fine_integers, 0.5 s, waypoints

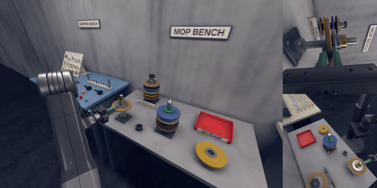R 565 -296 124, 16 -99 1, 0 1 100, 12. Camera -94 -54 633, 71 -51 -50, -58 -81 0
56512,-29567,12444,15520,1287,1299,1179

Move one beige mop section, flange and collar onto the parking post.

56464,-29574,6659,15757,1332,1253,0
